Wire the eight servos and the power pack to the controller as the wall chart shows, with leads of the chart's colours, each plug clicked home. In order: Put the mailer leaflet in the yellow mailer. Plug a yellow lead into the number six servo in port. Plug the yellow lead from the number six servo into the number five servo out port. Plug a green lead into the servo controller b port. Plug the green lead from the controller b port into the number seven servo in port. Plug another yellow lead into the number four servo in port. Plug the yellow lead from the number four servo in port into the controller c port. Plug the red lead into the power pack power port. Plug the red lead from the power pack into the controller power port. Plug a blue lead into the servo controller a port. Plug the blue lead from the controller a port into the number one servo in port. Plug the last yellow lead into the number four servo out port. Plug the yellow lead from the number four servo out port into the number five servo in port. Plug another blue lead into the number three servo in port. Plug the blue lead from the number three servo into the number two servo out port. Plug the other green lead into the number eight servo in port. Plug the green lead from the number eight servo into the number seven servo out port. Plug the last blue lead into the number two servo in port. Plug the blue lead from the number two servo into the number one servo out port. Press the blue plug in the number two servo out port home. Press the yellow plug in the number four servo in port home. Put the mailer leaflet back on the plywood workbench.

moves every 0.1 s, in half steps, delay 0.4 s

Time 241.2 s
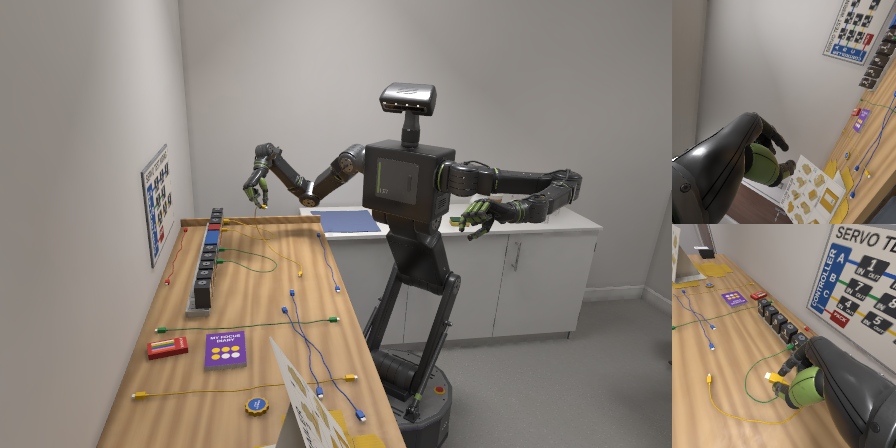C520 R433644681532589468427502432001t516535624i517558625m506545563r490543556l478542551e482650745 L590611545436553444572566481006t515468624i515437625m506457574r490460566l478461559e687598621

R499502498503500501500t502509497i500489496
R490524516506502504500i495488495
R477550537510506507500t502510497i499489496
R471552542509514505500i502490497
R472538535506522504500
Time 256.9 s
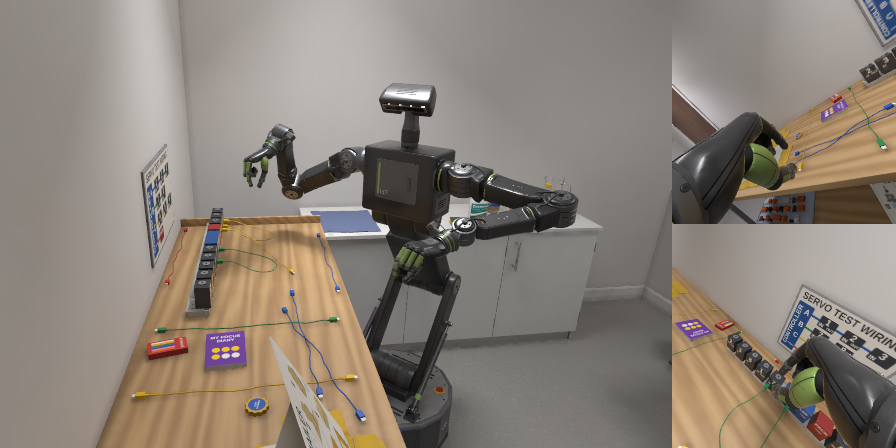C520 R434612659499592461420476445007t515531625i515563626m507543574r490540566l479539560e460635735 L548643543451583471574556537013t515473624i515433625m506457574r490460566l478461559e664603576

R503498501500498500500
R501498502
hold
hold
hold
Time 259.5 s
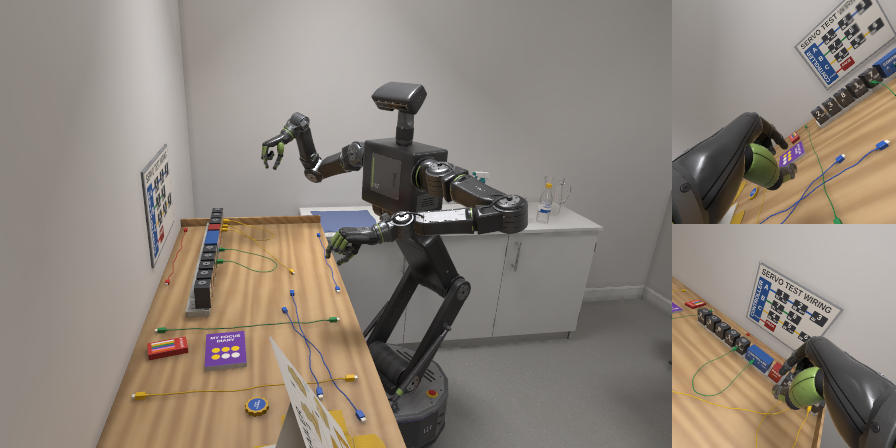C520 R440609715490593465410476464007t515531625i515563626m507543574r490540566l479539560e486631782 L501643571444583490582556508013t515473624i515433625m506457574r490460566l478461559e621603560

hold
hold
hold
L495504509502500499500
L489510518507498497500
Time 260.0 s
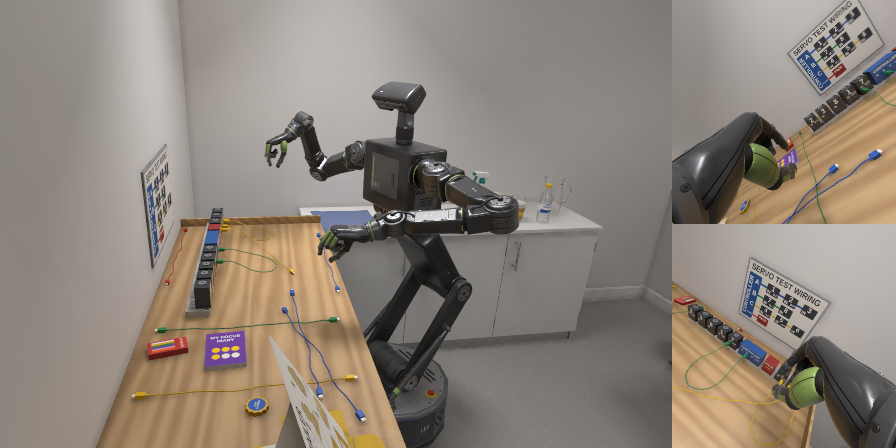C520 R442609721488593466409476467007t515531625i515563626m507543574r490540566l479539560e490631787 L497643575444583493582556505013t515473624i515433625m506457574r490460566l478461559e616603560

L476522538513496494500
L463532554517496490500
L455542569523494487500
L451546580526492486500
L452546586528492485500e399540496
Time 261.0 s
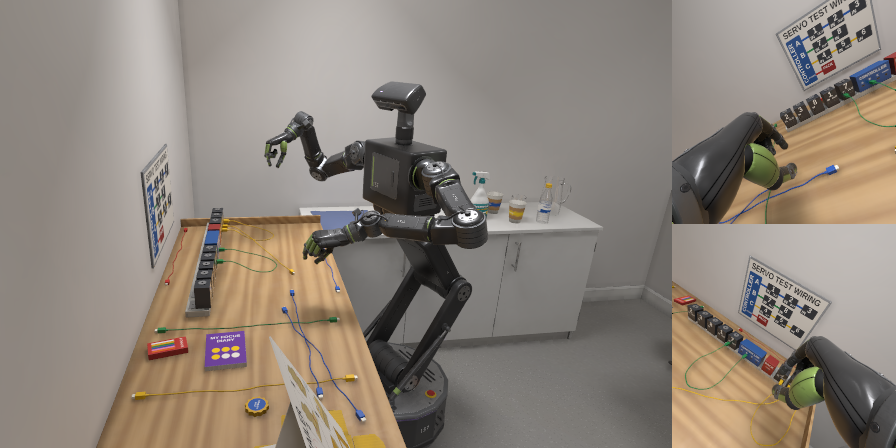C520 R442609721488593466408476467007t515531625i515563626m507543574r490540566l479539560e489631787 L483657598456589512588540524013t515473624i515433625m506457574r490460566l478461559e586616556

L470538593524488485500e416542543
L473540585522488485500
L481544568516490488500
L489548547511494490500
L496542524
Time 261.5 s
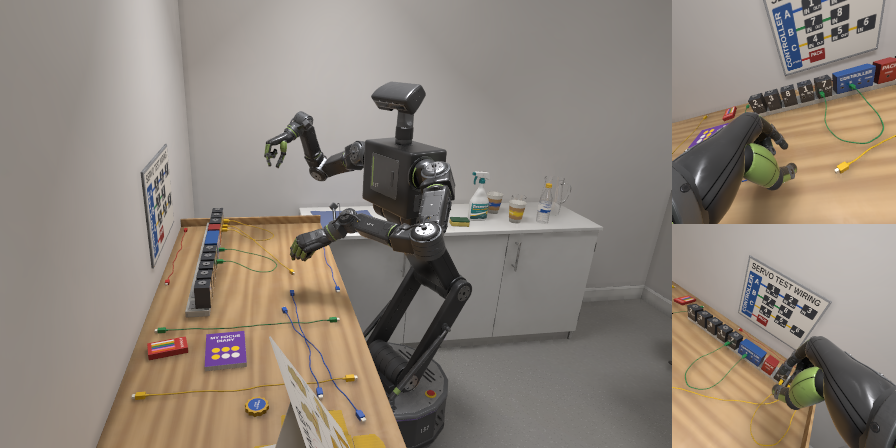C520 R442609721488593466408476467007t515531625i515563626m507543574r490540566l479539560e489631787 L472668624468590530589518541013t515473624i515433625m506457574r490460566l478461559e561629565

L500530509502498499500
L501514502
hold
hold
hold
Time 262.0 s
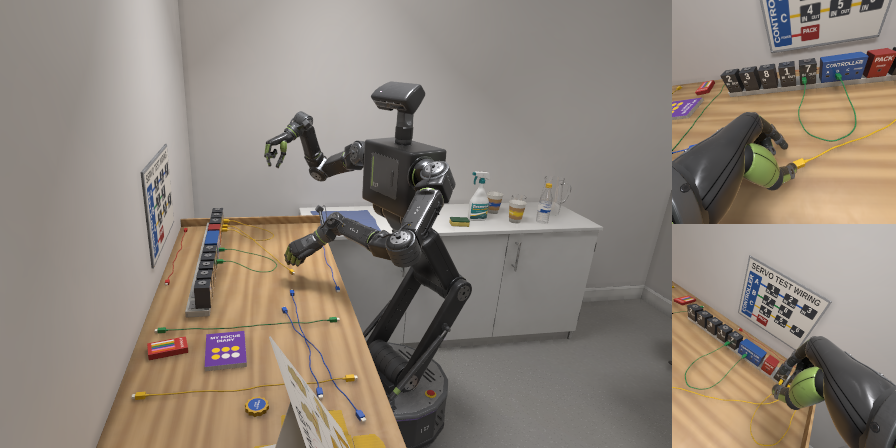C520 R442609721488593466408476467007t515531625i515563626m507543574r490540566l479539560e489631787 L468680638473589538588506548013t515473624i515433625m506457574r490460566l478461559e553637574

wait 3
L503502501503500501500
L501506502505500502500
L500512504509500505500
L499520507510500507500e511516504
L499524507510498507500e511518506
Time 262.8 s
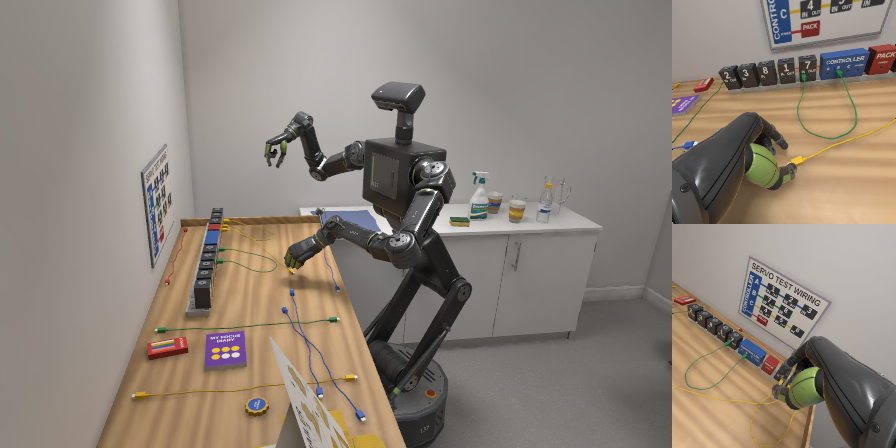C520 R442609721488593466408476467007t515531625i515563626m507543574r490540566l479539560e489631787 L468682638473588538587506548013t515473624i515433625m506457574r490460566l478461559e553638574

L498526505510498507500
L500522504
L501518502503500501500
L502510499
L502506499
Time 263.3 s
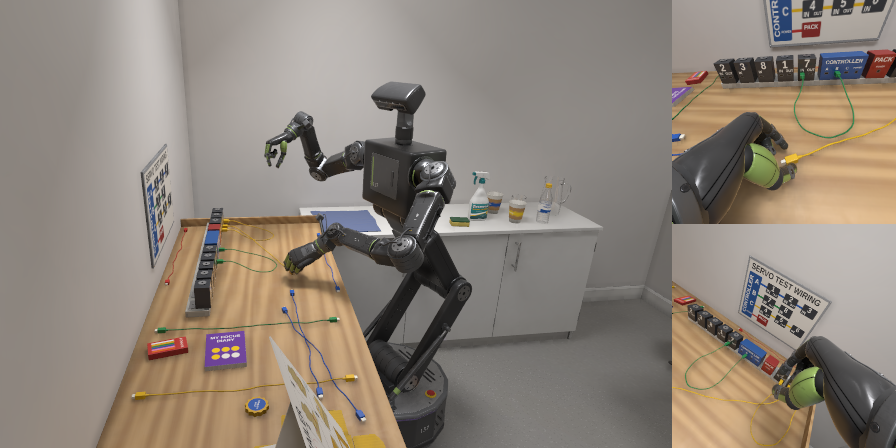C520 R442609721488593466409476467007t515531625i515563626m507543574r490540566l479539560e489631787 L467687640469584544587506549013t515473624i515433625m506457574r490460566l478461559e556641575

hold
L502506499500500500500t498501501
hold
Lt498497501i500505500
Lt498496500
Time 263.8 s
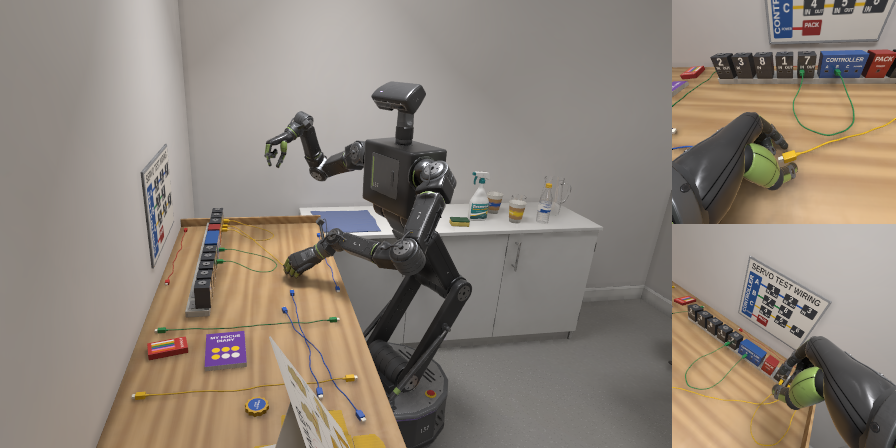C520 R442609721488593466409476467007t515531625i515563626m507543574r490540566l479539560e489631787 L466690641468583546587506549013t517473624i515433625m506457574r490460566l478461559e557644576

Lt498495500i500505500
Lt498494500i500505500
L502506499i500505500
Lt498494499i501505500
Lt498493499i501506500
Lt497495499i500503500
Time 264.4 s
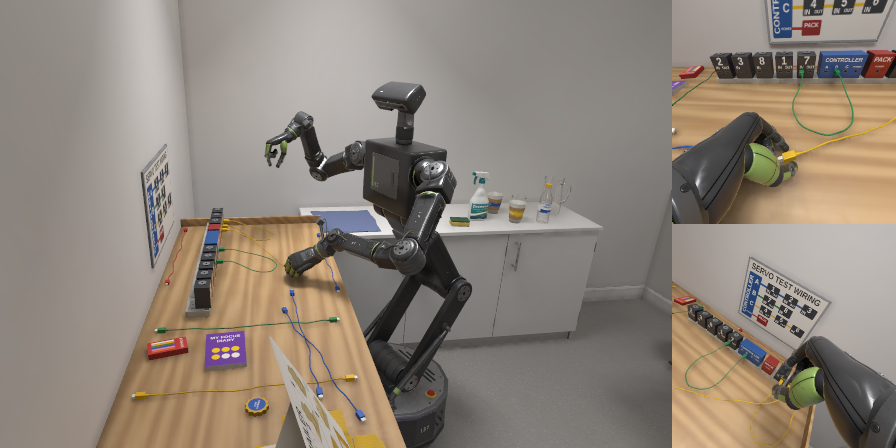C520 R442609721488593465409476467007t515531625i515563626m507543574r490540566l479539560e490631787 L466690641468582547587506549007t517470625i515439626m506457574r490460566l478461559e557644576

Lt498490497i501510497m500500499r500500499
Lt499480493i503518492m500500497r500500497l501499498
Lt500473488i505525487
Lt500474489i505524488m500500497r500500497l501499497
Lt500473489i505525488m500500497r500500497
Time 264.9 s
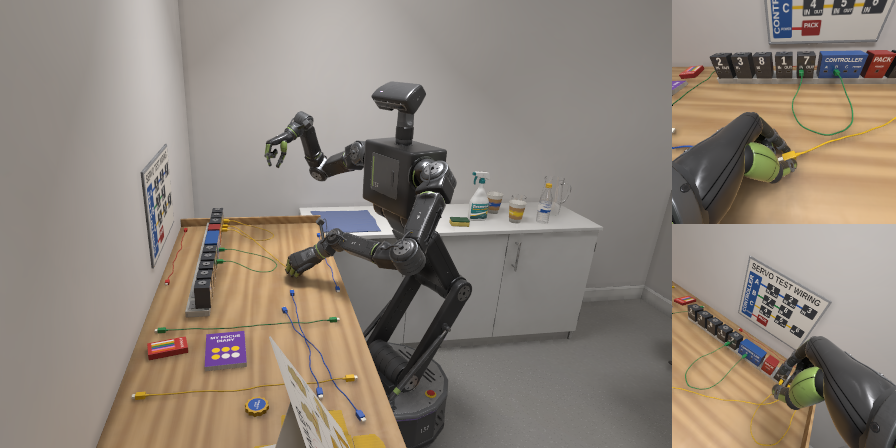C520 R442609721488593466409476467007t515531625i515563626m507543574r490540566l479539560e489631787 L466690641468582547587506549001t518467625i516444626m506457574r490460566l478461559e557644576

Lm500500497l500500498
Lm500500497r500500497l500500498
hold
Lm500500497r500499497l500499498
L503498497
L503486497495500498500m500500497r500499498l500499498
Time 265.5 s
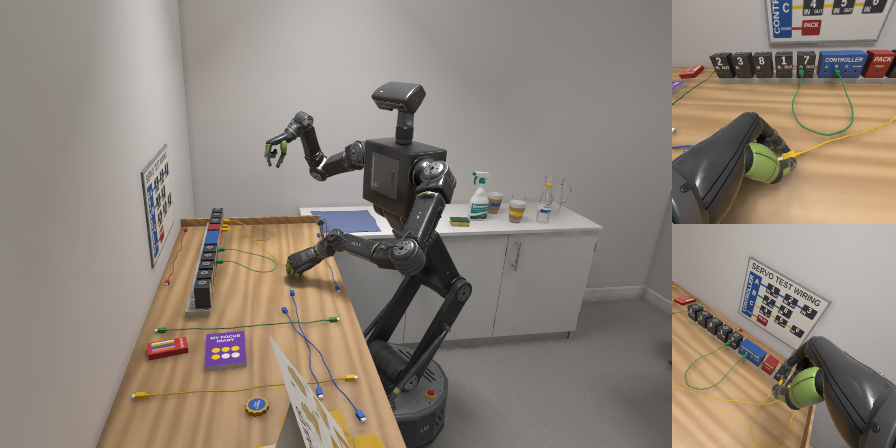C520 R442609721488593466409476467007t515531625i515563626m507543574r490540566l479539560e489631787 L466690641468582547587506549000t518465624i516444625m506456568r490460561l479460555e557644577

L499466498493500494500
L494444505491500491500t500481493i504519492m500499498r500499498l500499498e462462493
L484432512494500487500t499488496i502513495m500499498e444452502
L471432522500498480500t500487496i500514494r499499499e432450514
L456440534506496475500t504488497r499499499e424456531
L445450543513496472500t506486496e421460543
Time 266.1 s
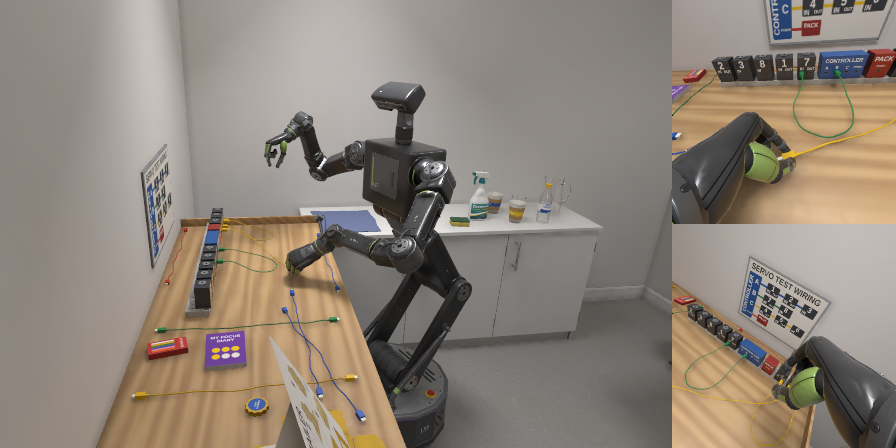C520 R442609721488593466408476467007t515531625i515563626m507543574r490540566l479539560e489631787 L466684641471585543587504549000t517465624i519444626m506456564r490458557l478458552e553640576

L444458546520494471500t506487496i500512496r500499500
L447458547522494472500t505485495i500513495
L451458547522494472500t503482494i501516494
L455458545522496472500t501487496i502513496
L460460543523496474500
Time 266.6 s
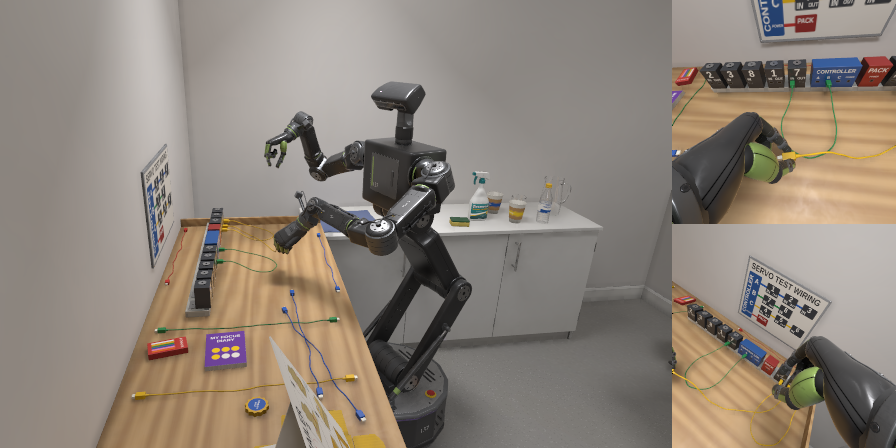C520 R442610721488593466408476467007t515531625i515563626m507543574r490540566l479539560e489631787 L454670651489586550583481552001t516466625i518444626m506455563r490457556l478458551e534629584

L466460540523496474500t500486496i502514495e458470557
L473462537524496476500t501484495i503517493e461460549
L478464532521496479500t500488496i502513495e467454542
L483472525517498483500t501485495i503515494e474464539
L490480516510500489500t500487496i501513495e483474530
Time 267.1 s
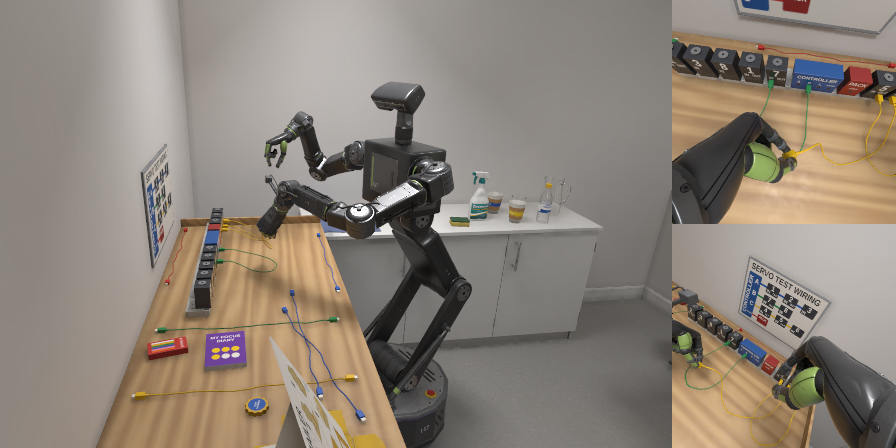C520 R442609721488593466409476467007t515531625i515563626m507543574r490540566l479539560e489631787 L443659663508574567572449547001t518465625i516443626m506455563r490457556l478458551e521622600

L497488508506498493500e491486518
Le498492505
hold
hold
hold
